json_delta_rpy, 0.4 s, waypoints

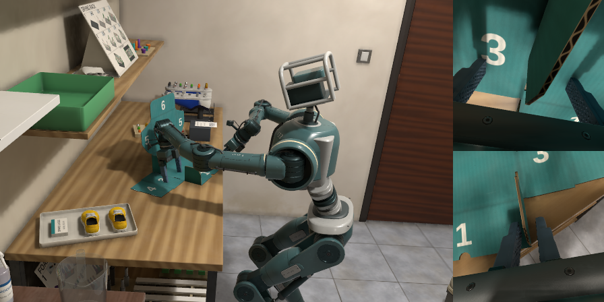R 399 -148 851, 64 -8 -77, -13 -99 0, 20. L 549 66 817, -22 3 -97, -13 -99 0, 105. Base. Camera -78 1632 1630, 23 -90 -38, -96 -28 7

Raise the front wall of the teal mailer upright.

{"right": {"position": {"x": 3.2, "y": 0.1, "z": -1.0}, "rotation": {"roll": 0.0, "pitch": 0.2, "yaw": 0.0}}, "left": {"position": {"x": -2.3, "y": 1.1, "z": -16.0}, "rotation": {"roll": 0.3, "pitch": 1.5, "yaw": 0.1}}}
